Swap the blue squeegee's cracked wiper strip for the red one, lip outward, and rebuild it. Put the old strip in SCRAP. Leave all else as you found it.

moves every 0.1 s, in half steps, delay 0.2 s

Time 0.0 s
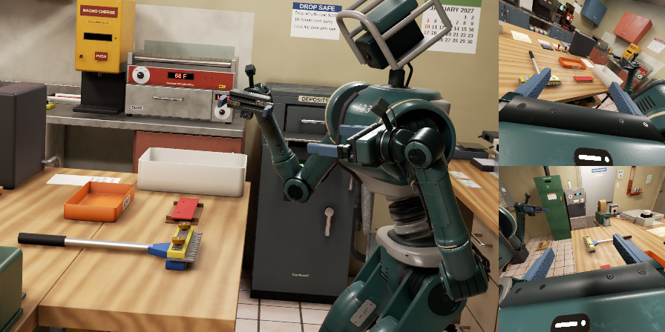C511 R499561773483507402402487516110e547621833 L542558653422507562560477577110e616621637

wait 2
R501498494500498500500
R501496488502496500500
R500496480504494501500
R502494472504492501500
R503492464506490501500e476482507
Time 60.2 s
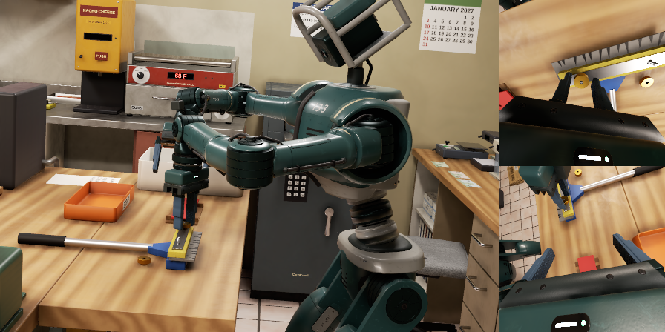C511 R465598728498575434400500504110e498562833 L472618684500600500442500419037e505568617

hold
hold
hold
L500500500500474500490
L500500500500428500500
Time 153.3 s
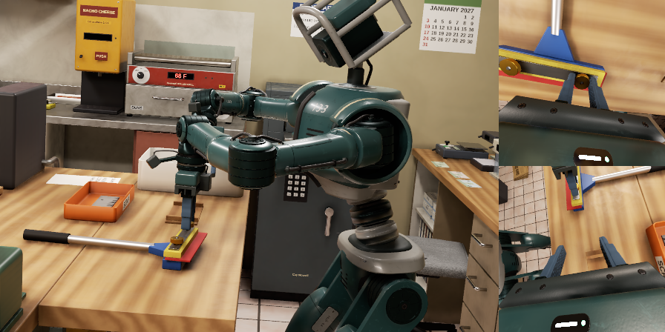C511 R476599734500575434400500500064e506565839 L474618683500600500524500597026e505567616

L500504500500618498500
L500504500500618500500
L500504500500618500500
L500504500500616498500
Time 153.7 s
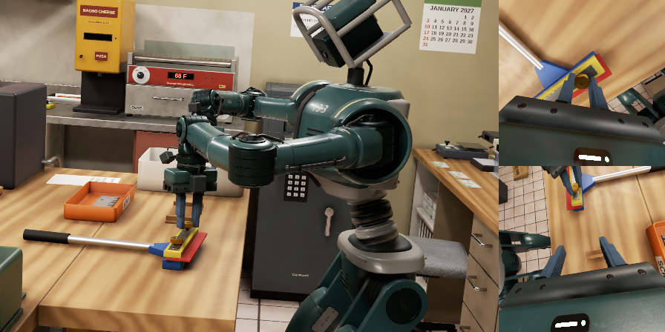C511 R476599734500575434400500500064e506565839 L474618683500600500590500544026e505567616

L500504500500618498500
L500506500500618500500
L500506500500616500500e500490498
L500506500500616498500
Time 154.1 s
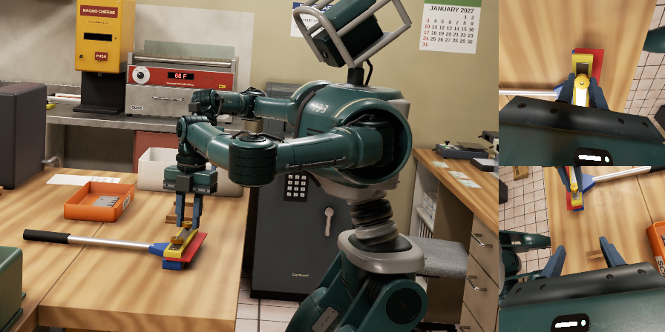C511 R476599734500575434400500500064e506565839 L474618683500600500591500459026e505566615

L500506500500618498500
L500506500500618500500
L500506500500616500500
L500506500500618500500
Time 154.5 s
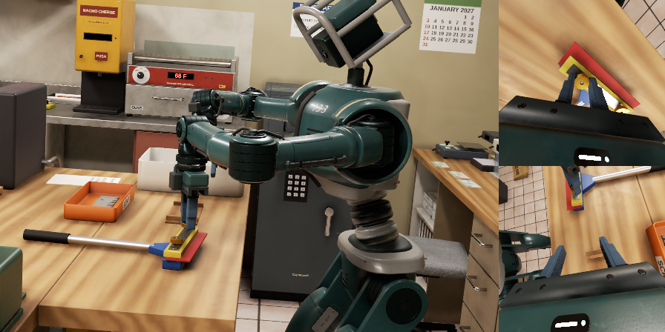C511 R476599734500575434400500500064e506565839 L474618683500600500527500404026e505565615

L500506500500610500500
L500506500500570500500
hold
hold
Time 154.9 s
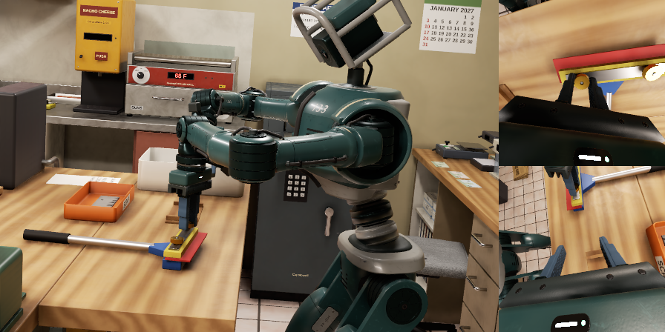C511 R476599734500575434400500500064e506565839 L474618683500600500446500416026e505565615

L500506500500502500500
hold
L500506500500502500511
hold
L500502500
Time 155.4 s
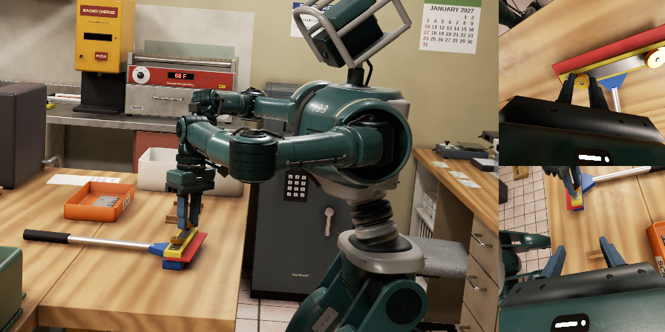C511 R476599734500575434400500500064e506565839 L474618683500600500437500422026e505565615

hold
L500498500500492500500
L500500500500452500500
L500500500500408500500
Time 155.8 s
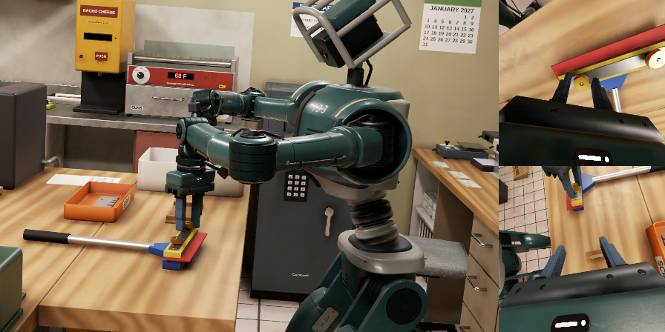C511 R476599734500575434400500500064e506565839 L474619683500600500437500423037e505565615

L500500500500390500500
L500500500500386500500e500498500
L500500500500386500500
L500500500500384500500
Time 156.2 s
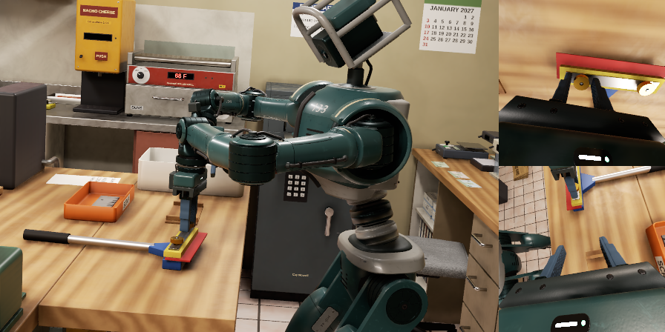C511 R476599734500575434400500500064e506565839 L474619683500600500489500401037e506566615

L500500500500384500500
L500500500500384500500
L500500500500386500500
L500500500500384500500
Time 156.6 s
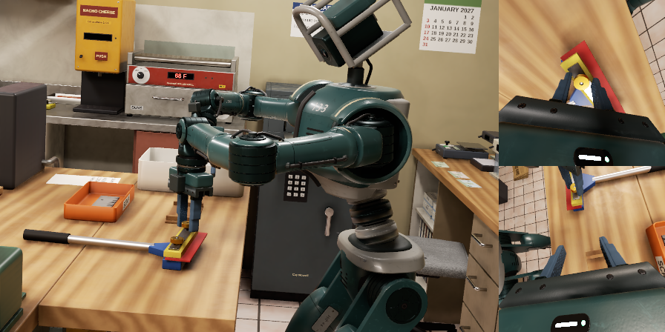C511 R476599734500575434400500500064e506565839 L474619683500600500569500428037e506566615

L500500500500386500500e500496498
L500500500500386500500
L500498500500386500500
L500500500500384500500
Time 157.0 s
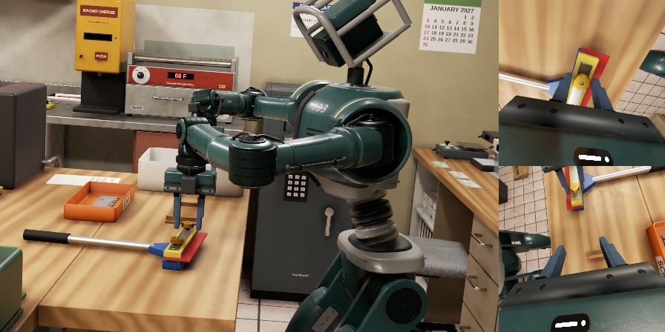C511 R476599734500575434400500500064e506565839 L474619683500600500600500507037e506567615

L500500500500384500500
L500500502500384500500
L500500500500384500500
L500500500500386500500
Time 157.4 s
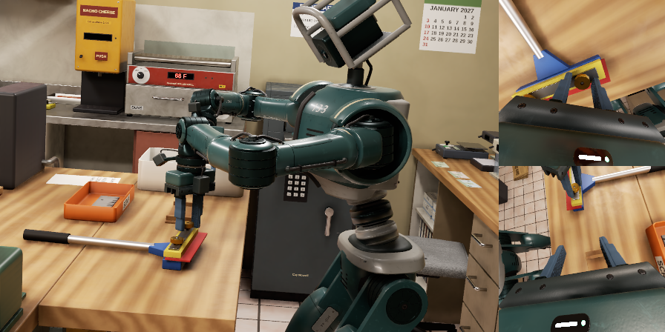C511 R476599734500575434400500500064e506565839 L474619683500600500559500581037e506567615

L500500500498386500500
L500500500498386500500
L500500500500384500500e500502502
L500500500500384500500
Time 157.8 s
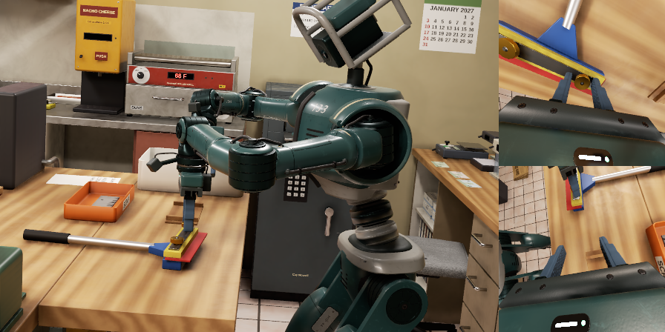C511 R476599734500575434400500500064e506565839 L474619683500600500477500597037e506569616

L500500500500386500500
L500500500500392500482
L500500500500432500500
hold
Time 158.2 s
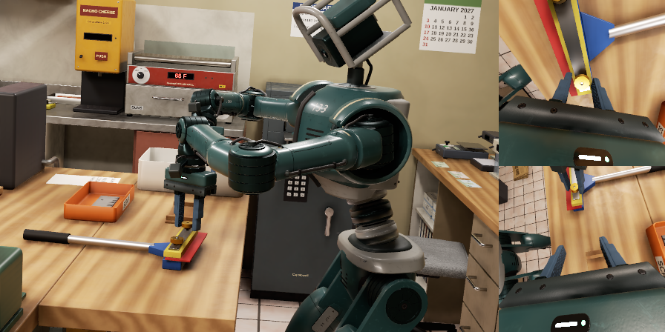C511 R476599734500575434400500500064e506565839 L474619683500600500410500545037e506570616

hold
L500500500500508500500
L500500500500548500500
L500500500500592500490
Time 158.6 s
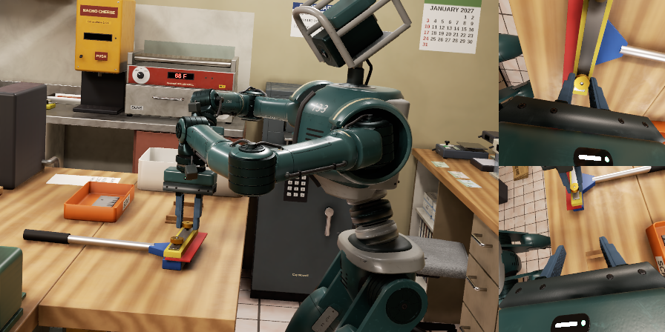C511 R476599734500575434400500500064e506565839 L474619683500600500401500516027e506571616

L500500500500612500500
L500500500500614500500e501490496
L500500500500616500500
L500500500500616500500
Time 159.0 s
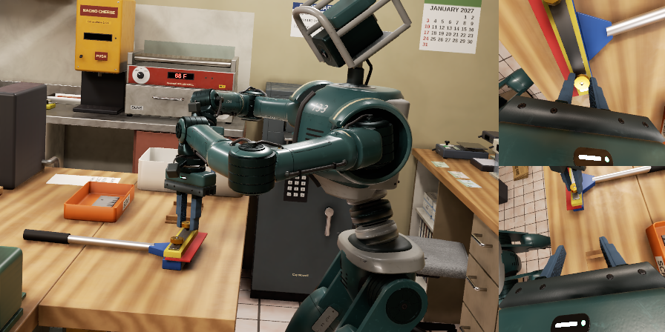C511 R476599734500575434400500500064e506565839 L474619683500600500426500567026e506570616

L500500500500616500500
L500500500500614500500
L500500500500616500500
L500500500500616500500
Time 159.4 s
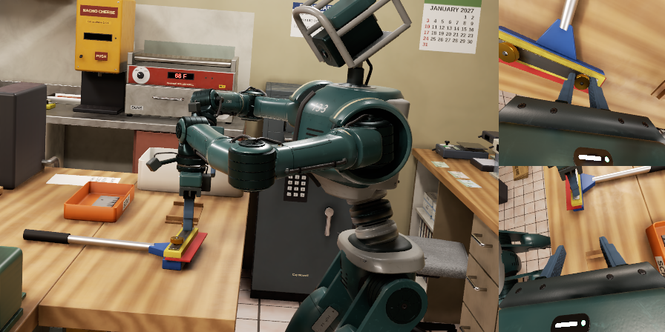C511 R476599734500575434400500500064e506565839 L474619683500600500503500600026e505568616

L500500500500614500500
L500500500500616500500
L500500500500614500500e500492498
L500500500500616498500
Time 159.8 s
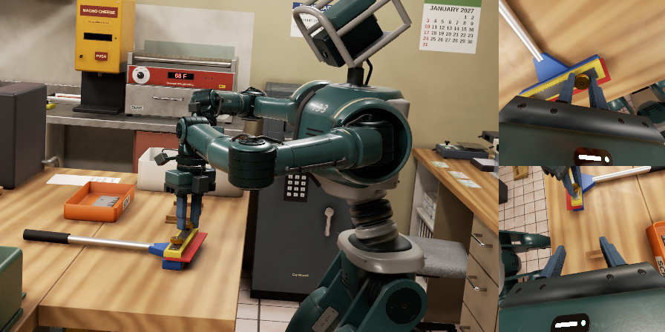C511 R476599734500575434400500500064e506565839 L474619683500600500579500561026e505568616

L500500500500616498500
L500500500500614500500
L500500500500616500500
L500500500500616500500
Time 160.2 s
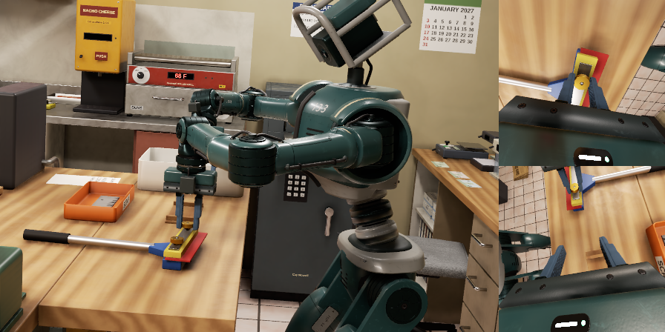C511 R476599734500575434400500500064e506565839 L474619683500600500598500479026e505566615

L500500500500614500500
L500500500500616500500
L500500500500616500500
L500500500500616500500e500490498
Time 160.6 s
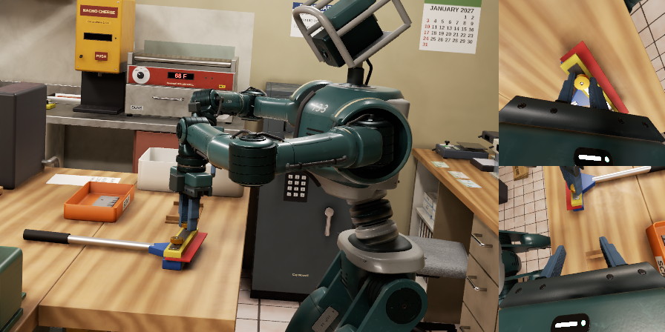C511 R476599734500575434400500500064e506565839 L474619683500600500547500412026e505566615

L500500500500616500500
L500500500500608500500
L500500500500568500500
hold
